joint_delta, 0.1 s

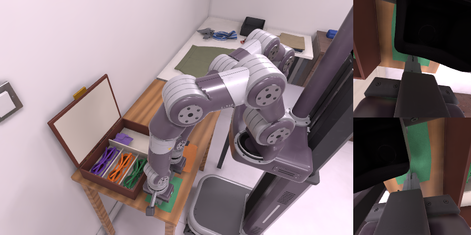R joints -59 59 34 51 3 31 -32, 314 240 26, 2 8 -100, 100 -4 1, 3. L joints 34 30 59 84 22 9 -147, 313 346 27, 0 -7 -100, -100 2 0, 2. Torso joints 749. Base. Camera 160 666 813, 23 -67 -70, -93 -37 5

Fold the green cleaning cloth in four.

R497471501518497516502497 L502472485537480507518498 B500500500
